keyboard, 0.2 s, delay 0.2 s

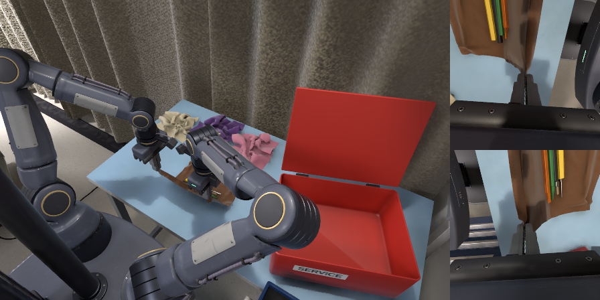R -53 721 513, 0 100 0, 54 0 84, 2. L -228 721 625, 0 100 0, -54 0 -84, 2. Base. Camera 868, 0 72 70, 100 0 0

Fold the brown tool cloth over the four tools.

R> d3 r3 w4 x2 L> d3 r4 w5 x2
